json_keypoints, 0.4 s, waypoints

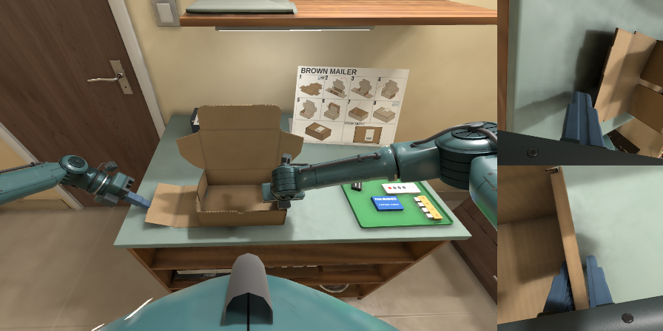R 503 -101 24, 44 -8 -89, 3 -99 11, 16. L 481 320 22, 2 -65 -76, 1 -76 65, 0. Base. Head 0 45. Camera 108 0 563, 71 0 -71, 0 -100 0
{"right": {"points": [450.4, -91.3, 130.9, 502.9, -83.3, 21.8, 504.1, -118.9, 25.7]}, "left": {"points": [478.1, 397.5, 114.0, 480.8, 312.3, 29.0, 480.5, 327.5, 16.0]}, "base": [0.0, 0.0, 0.000], "head": [-0.001, 0.785]}

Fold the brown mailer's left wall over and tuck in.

{"right": {"points": [451.2, -89.8, 119.6, 505.7, -85.1, 11.5, 506.4, -118.8, 15.7]}, "left": {"points": [482.8, 341.8, 147.3, 484.9, 262.7, 56.6, 484.6, 278.8, 44.7]}, "base": [0.0, -0.2, 0.000], "head": [-0.003, 0.785]}
